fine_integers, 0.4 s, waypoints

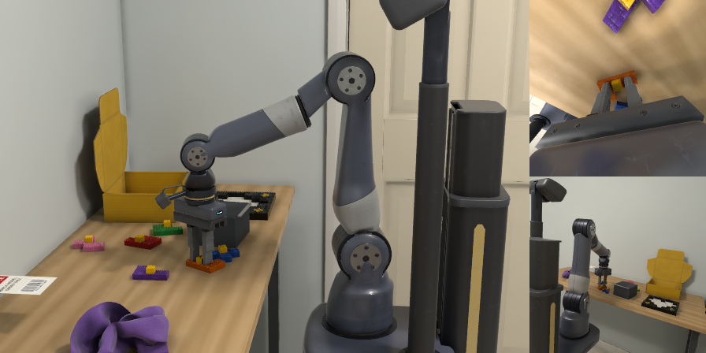R 395 57 28, 1 0 -100, 85 -53 1, 27. Base. Camera 75 1483 585, 12 -96 -26, -99 -13 -1
39516,5714,2762,27447,15197,90,2681,0,0,0

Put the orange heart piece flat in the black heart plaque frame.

39439,5761,2713,27444,15203,99,0,21,-10,5
